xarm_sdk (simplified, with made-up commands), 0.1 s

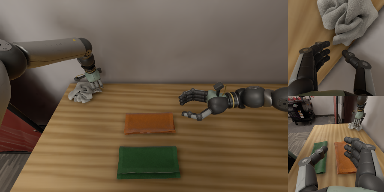R 437 -163 1032, 5 95 -31, 100 -4 5, 44, tips 0 -32 145, 23 30 147, 0 30 147, -23 30 147. L 733 307 872, 24 11 -97, 83 49 26, 32, tips 0 25 145, 23 -24 147, 0 -24 147, -23 -24 147. Base. Head 0 49. Camera 133 -1 1443, 66 0 -75, 0 -100 0
right.set_servo_cartesian([436.7, -162.9, 1031.5, 171.1, -71.6, 96.3])
right.set_gripper_position(298)
right.move_thumb(0.0, -31.7, 145.0)
right.move_index(23.0, 29.8, 146.8)
right.move_middle(0.0, 30.2, 146.7)
right.move_ring(-23.0, 30.3, 147.0)
left.set_servo_cartesian([733.1, 306.9, 872.3, 164.9, 1.4, 120.0])
left.set_gripper_position(212)
left.move_thumb(0.0, 25.4, 144.9)
left.move_index(23.0, -24.1, 146.9)
left.move_middle(0.0, -23.8, 146.8)
left.move_ring(-23.0, -23.6, 146.9)
base.move(0.0, 0.0, 0.0)
head.move(0.1, 48.7)

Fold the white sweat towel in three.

right.set_servo_cartesian([436.8, -162.9, 1031.3, 171.2, -71.6, 96.3])
right.set_gripper_position(300)
right.move_thumb(0.0, -31.7, 145.1)
right.move_index(23.0, 30.2, 146.9)
right.move_middle(0.0, 30.5, 146.8)
right.move_ring(-23.0, 30.0, 147.1)
left.set_servo_cartesian([735.4, 309.2, 856.5, 164.9, 0.2, 116.5])
left.set_gripper_position(215)
left.move_thumb(0.0, 25.8, 145.0)
left.move_index(23.0, -24.4, 147.2)
left.move_middle(0.0, -24.2, 147.2)
left.move_ring(-23.0, -24.0, 147.1)
base.move(0.1, 0.0, 0.0)
head.move(0.1, 48.8)
